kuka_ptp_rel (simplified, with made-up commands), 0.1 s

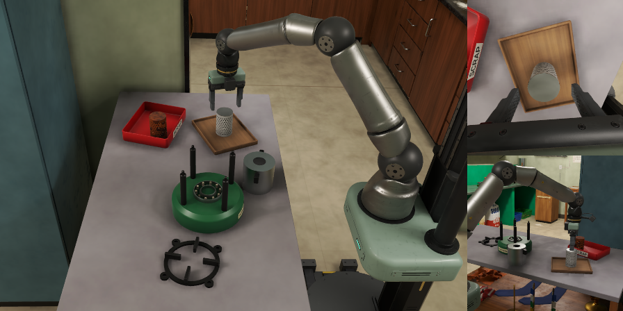R joints 32 34 -9 82 6 65 33, 502 -357 918, 0 0 -100, -96 -27 0, 80. Torso joints 418. Base. Camera 575 994 1753, -6 -79 -61, -100 5 5

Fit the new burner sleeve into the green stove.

PTP_REL {A1 -0.04, A2 0.21, A3 0.02, A4 0.17, A5 0.04, A6 -0.37, A7 0.02}
